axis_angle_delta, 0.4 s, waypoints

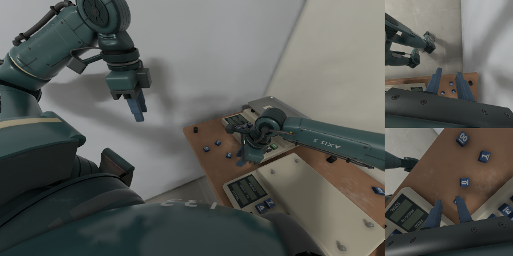R 423 41 67, 2 14 -99, 93 37 7, 31. L 259 320 279, -1 -1 -100, 80 60 -2, 32. Base. Camera 98 45 496, 60 39 -70, 55 -84 0

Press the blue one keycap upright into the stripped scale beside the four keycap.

right position: 7.4 10.5 -2.1; rotation: 0.25 0.15 -0.96 27.6
left position: 0.0 0.0 0.0
base: 0.0 0.0 0.0
